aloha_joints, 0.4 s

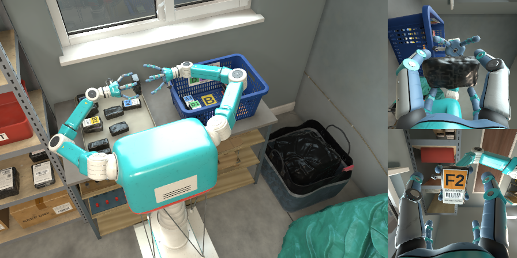R joints 87 66 -78 97 14 41 36, 500 -76 321, 1 100 0, -71 1 70, 126, tips 0 -73 123, 73 0 123, 0 73 123, -73 0 123. L joints 63 43 -38 96 -46 41 -10, 496 10 311, 0 -100 0, 70 0 71, 102, tips 0 59 124, 58 0 124, 0 -56 123, -56 0 123. Torso joints 335. Base. Camera -848 212 1447, 62 -25 -75, -37 -93 0
[1.097, 0.751, -0.658, 1.681, -0.802, 0.720, -0.171, 0.81, 0.000, 0.059, 0.124, 0.058, 0.000, 0.124, 0.000, -0.056, 0.123, -0.056, 0.000, 0.123, 1.519, 1.157, -1.368, 1.697, 0.247, 0.719, 0.620, 1.00, 0.000, -0.073, 0.123, 0.073, 0.000, 0.123, 0.000, 0.073, 0.123, -0.073, 0.000, 0.123, 0.335, 0.000, 0.000, 0.000]

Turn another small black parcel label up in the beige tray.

[1.097, 0.751, -0.658, 1.681, -0.802, 0.719, -0.171, 0.69, 0.000, 0.049, 0.125, 0.036, 0.004, 0.124, 0.002, -0.036, 0.123, -0.035, 0.004, 0.123, 1.547, 1.030, -1.358, 1.688, 0.240, 0.603, 0.624, 1.00, 0.000, -0.073, 0.123, 0.073, 0.000, 0.123, 0.000, 0.074, 0.123, -0.074, 0.000, 0.123, 0.335, 0.000, 0.000, 0.000]
